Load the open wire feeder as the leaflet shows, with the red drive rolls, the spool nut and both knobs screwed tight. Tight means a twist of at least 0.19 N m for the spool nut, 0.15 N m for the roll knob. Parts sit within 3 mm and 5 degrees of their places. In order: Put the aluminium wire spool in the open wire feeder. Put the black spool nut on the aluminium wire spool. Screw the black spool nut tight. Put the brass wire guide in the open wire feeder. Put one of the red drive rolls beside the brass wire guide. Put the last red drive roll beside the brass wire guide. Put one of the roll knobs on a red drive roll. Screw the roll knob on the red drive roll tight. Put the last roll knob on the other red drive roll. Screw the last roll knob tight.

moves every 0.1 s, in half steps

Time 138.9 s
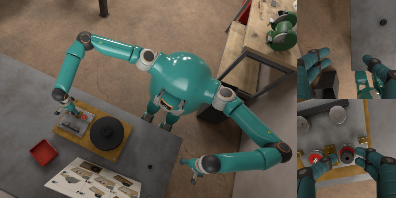C563 R414748345500600500412500547032t500475646i512524647m488524647e441663409 L584722264500600500413500549062t500540646i512461646m488461647e657655276

R500500502498390500500e502494502
R500500502500390500500
R500500500500390500500
R500502502500390500500
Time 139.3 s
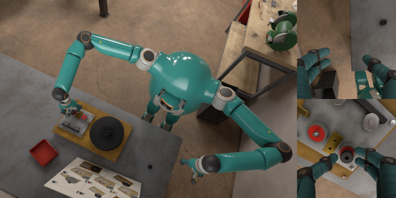C563 R414748345500600500406500466032t500475646i512524647m488524647e441663409 L584722264500600500413500549062t500540646i512461646m488461647e657655276

R500500502500392500500
R500500502500392500500
R498500502500392500500
R498498500500390498500e500498498
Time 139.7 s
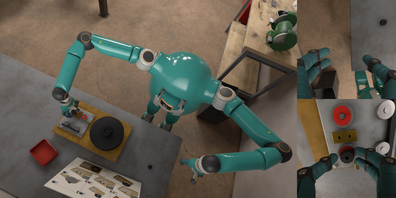C563 R413748346500600500462500408032t500475646i512524647m488524647e441664410 L584722264500600500413500549062t500540646i512461646m488461647e657655276

R500500500500390498500
R500500498498390500500
R498500502498392500500
R498500502500392500500
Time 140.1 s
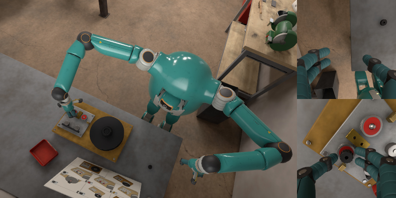C563 R413748346500600500543500410032t500475646i512524647m488524647e441664410 L584722264500600500413500549062t500540646i512461646m488461647e657655276

R498500498500390500500e501496496
R498500498500390500500
R498500498498390500500
R500502500500390500500
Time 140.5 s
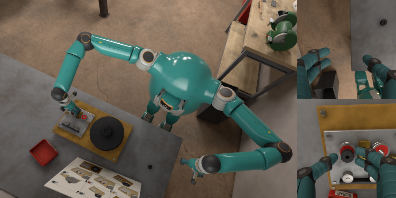C563 R413748346500600500596500471032t500475646i512524647m488524647e441664410 L584722263500600500413500549062t500540646i512461646m488461647e657655276

R500500498500392500500
R502500498500392500500
R500500498498390500500e500496498
R500500498498390500500
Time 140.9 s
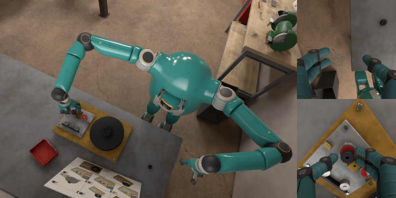C563 R413749345500600500586500552032t500475646i512524647m488524647e440665409 L584722264500600500413500549062t500540646i512461646m488461647e657655276

R500498498498398500500
R502500500500436500500
hold
hold
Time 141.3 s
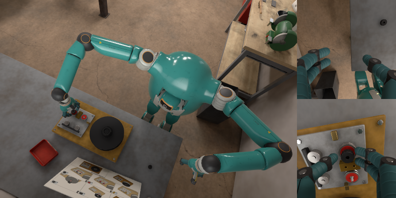C563 R413748345500600500551500586032t500475646i512524647m488524647e440665410 L584722264500600500413500549062t500540646i512461646m488461647e657655276

R500500500500500500500
hold
Rt500504500i500496500m500495500
Rt500505500i500495500m500494500
Rt500505500i500495500m500494500
Rt500505500i500495500m500494500
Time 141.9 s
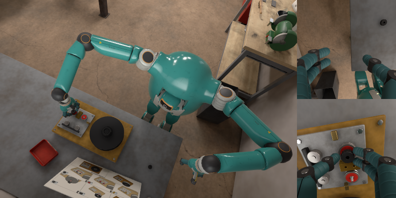C563 R413748345500600500551500586024t500479646i512520647m488519647e440665410 L584722264500600500413500549062t500540646i512461646m488461647e657655276

Rt500505500i500495500m500494500
Rt500503500i500499500m500499499
Rt500509496i500493497m500492496
Rt500518492i500486495m500485494
R500502500500508500500t500524488i500481492m500480492
